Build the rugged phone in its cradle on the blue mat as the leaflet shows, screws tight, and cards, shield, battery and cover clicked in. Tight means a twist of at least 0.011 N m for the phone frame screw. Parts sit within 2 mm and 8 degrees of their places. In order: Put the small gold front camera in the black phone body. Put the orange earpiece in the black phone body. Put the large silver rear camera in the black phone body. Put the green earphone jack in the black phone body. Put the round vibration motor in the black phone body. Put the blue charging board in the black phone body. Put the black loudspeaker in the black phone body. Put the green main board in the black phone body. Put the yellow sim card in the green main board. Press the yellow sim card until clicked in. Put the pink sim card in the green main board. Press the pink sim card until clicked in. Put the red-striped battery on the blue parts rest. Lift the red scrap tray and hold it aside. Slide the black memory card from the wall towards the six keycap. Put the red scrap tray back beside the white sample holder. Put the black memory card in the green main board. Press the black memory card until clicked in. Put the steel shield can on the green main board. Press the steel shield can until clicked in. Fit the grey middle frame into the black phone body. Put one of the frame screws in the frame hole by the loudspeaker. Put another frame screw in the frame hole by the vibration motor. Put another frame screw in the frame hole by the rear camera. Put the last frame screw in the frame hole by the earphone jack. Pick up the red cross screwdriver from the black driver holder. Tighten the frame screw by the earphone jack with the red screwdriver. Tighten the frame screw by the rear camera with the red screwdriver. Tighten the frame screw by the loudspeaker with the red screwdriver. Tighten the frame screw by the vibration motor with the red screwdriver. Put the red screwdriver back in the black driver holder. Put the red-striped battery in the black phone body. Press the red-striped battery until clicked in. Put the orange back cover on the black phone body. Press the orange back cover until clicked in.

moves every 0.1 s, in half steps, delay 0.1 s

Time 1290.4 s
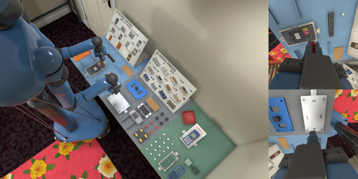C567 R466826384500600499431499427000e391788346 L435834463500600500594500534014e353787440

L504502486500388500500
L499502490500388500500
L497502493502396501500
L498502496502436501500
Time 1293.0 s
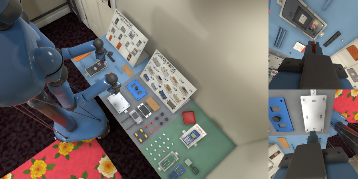C567 R465826384500600499431500427000e391788346 L436835460500600500548500588014e354787440

L496506499501584498500
L497506498503586499500
L497508498502584501500
L498508499499584502500
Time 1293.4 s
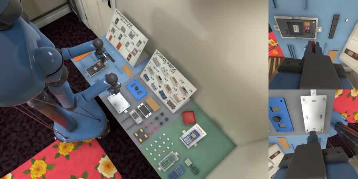C567 R465826384500600499431500427000e391788346 L436835460501600500591499542014e353787440

L497508498500586500500
L499508494502578501500
L499508494502564501500
L498508496500556500500
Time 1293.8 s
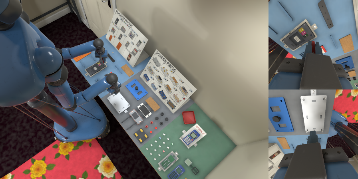C567 R465826384500600499431500427000e391788346 L437835460500600501599500484014e354787440

L499506497498554499500
L501508498499560502500
L499508497500574500500
L499508497500582500500
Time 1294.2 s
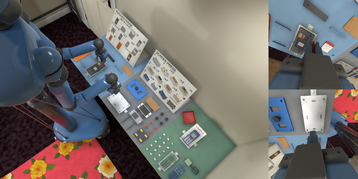C567 R465826384500600499431500427000e391788346 L437835460499600500582500442014e355786440

L499508497500584500500
L498506499499584497500
L497508498499586497500
L497508498500586500500
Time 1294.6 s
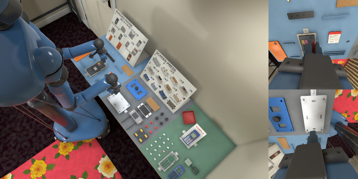C567 R465826384500600499431500427000e391788346 L437835460500600499531499405014e355786440

L495508497500582500500
L495508497500570500500
L496508495502560501500
L494508494502556501500
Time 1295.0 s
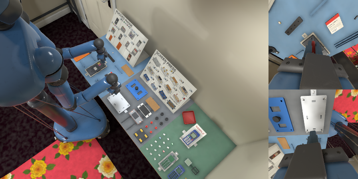C567 R465826384500600499431500427000e391788346 L437835460500600499475499403014e354786440

L493508496500556500500
L494508494500566500500
L496508495499578502500
L496508495499584502500
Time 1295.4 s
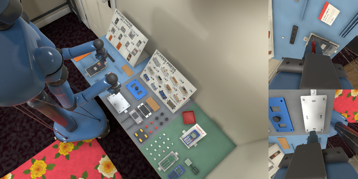C567 R465826384500600499431500427000e391788346 L437835459500600500433500426014e354787440

L495508497500584500500
L495508497500586500500
L495508497500586500500
L494508498500584500500
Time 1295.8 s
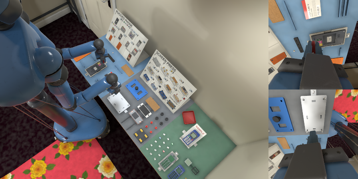C567 R465826384500600499431500427000e391788346 L437835459500600500402500481014e354787440

L494508498500584500500
L494508498500586500500
L494508498500580500500
L496508499499548502500
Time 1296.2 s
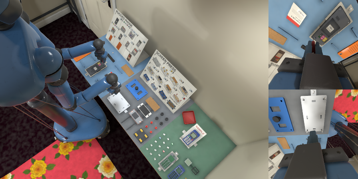C567 R465826384500600499431500427000e391788346 L436835459501600500410500543014e353787440

L498508496501518503500
L498508496
hold
L497500501
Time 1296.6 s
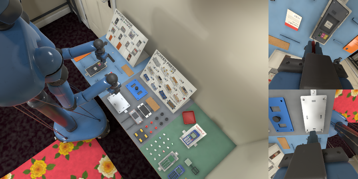C567 R465826384500600499431500427000e391788346 L437835459500600500417499556014e354787440

L498500499
L498500496500492500500
L498502496500452500500
L498502496501410498500
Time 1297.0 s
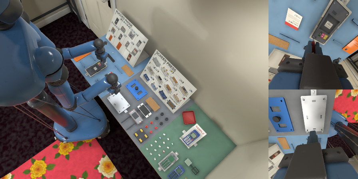C567 R466826384500600499431499427000e391788346 L437835460499600500413499549014e354787440

L498500496501392498500
L499502497500388500500
L499502497500388500500
L499502497500388500500
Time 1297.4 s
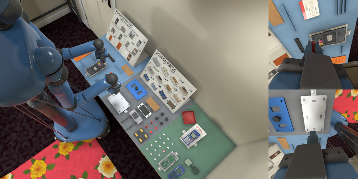C567 R465826384500600499431500427000e391788346 L437835459500600500405500469014e354787440

L499502497500388500500
L501500498500388500500
L498500499500388500500
L497502501500388500500
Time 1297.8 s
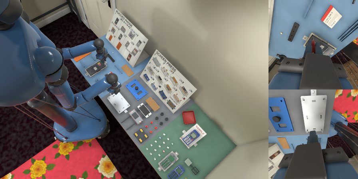C567 R466826384500600499431500427000e391788346 L437835460500600500461500408014e354786440

L497502501500388500500
L498502499500388500500
L498502499500386500500
L496502499500388500500
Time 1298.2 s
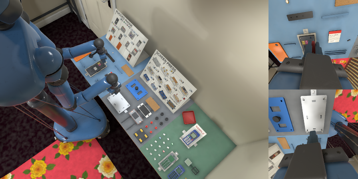C567 R466826384500600499431500427000e391788346 L437835460500600500545500411014e354786440

L496502499500388500500
L497502498500388500500
L497500498500388500500
L494500498500388500500
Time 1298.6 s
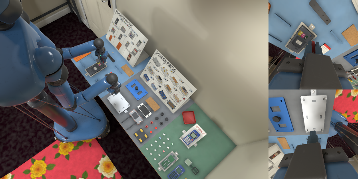C567 R466826384500600499431500427000e391788346 L437835460500600500597500476014e354786440

L494502498500388500500
L495502497500388500500
L498502496502386501500
L498502496502388501500
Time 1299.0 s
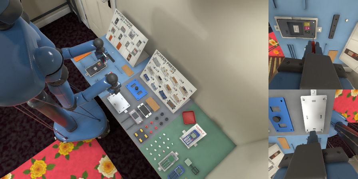C567 R466826384500600499431500427000e391788346 L436835460500600500581500558014e354787440

L496500495501388498500
L494502494501396498500
L496504495500436500500
L497506498500478500500
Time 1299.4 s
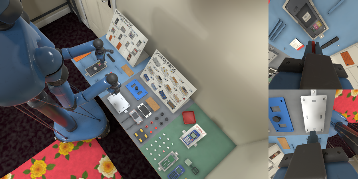C567 R466826384500600499431500427000e391788346 L436835460500600500516500599014e353787440

L497506498
L497508498
hold
hold
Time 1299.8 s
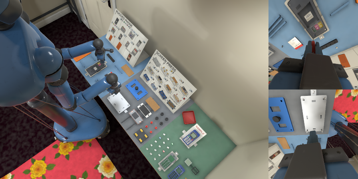C567 R465826384500600499431500427000e391788346 L436835460500600500512500599014e353787440

L497506498500520500500
L498506499500554500500
L497506501500576500500
L498506499500584500500
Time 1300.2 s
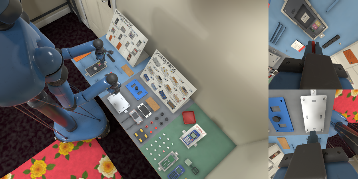C567 R465826384500600499431500427000e391788346 L436835460500600500537500593014e353787440

L499506497502584501500
L498508499500584500500
L498508499500586500500
L498506499500586500500
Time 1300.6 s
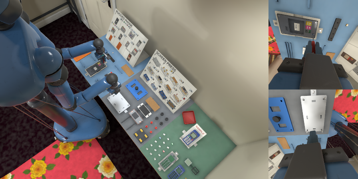C567 R465826384500600499431500427000e391788346 L436835460500600500585500553014e353787440

L498506499500586500500
L499508497500584500500
L499508497500584500500
L499508497500586500500
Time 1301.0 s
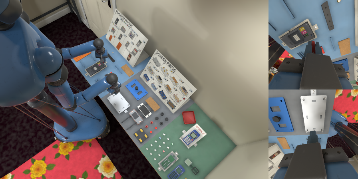C567 R465826384500600499431500427000e391788346 L437835460500600500600500492014e354787440

L499506497500586500500
L498508496500586500500
L498508496500584500500
L498508496500584500500
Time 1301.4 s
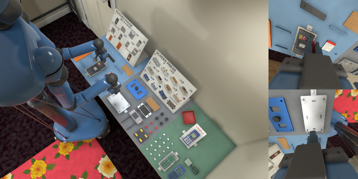C567 R465826384500600499431500427000e391788346 L437835460500600500575500434014e354787440

L498506496500586500500
L498508496500586500500
L498508496500586500500
L496508495500584500500
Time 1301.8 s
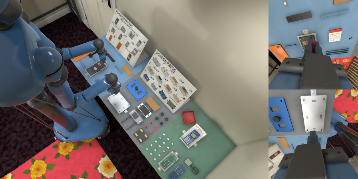C567 R465826384500600499431500427000e391788346 L437835460500600500521500402014e354787440

L496506495500584500500
L496508495500586500500
L498508496499586502500
L498508496499586502500
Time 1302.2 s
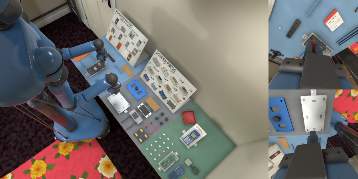C567 R465826384500600499431500427000e391788346 L437835460500600500459500409014e354787440

L496508495500586500500
L496508495500584500500
L495508497500584500500
L494506498498586499500
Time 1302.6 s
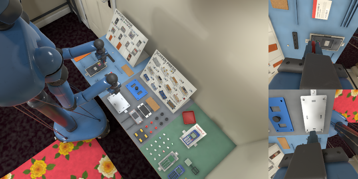C567 R465826384500600499431500427000e391788346 L437835459499600500413500451014e354786440

L495508497500586500500
L495508497500586500500
L495508497500584500500
L495508497500584500500
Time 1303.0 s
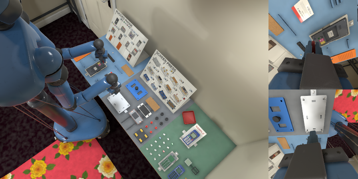C567 R465826384500600499431500427000e391788346 L437836459500600500401500513014e354787440

L494506498500580500500
L495506497500550500500
hold
L497506498499506502500
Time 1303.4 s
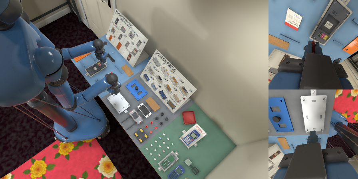C567 R466826384500600499431500427000e391788346 L436836459500600500416500554014e353787440

hold
hold
L498498499
L498496496502492501500
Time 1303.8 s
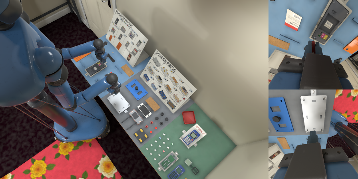C567 R465826384500600499431500427000e391788346 L436835460500600500417500556014e353787440

L501498496502452501500
L499500497500410500500
L499500497500392500500
L498502496500388500500
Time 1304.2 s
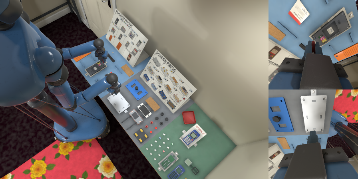C567 R466826384500600499431500427000e391788346 L437835460500600500401500512014e354787440

L499502497500386500500
L498502499500386500500
L499502497502388501500
L499502497502388501500
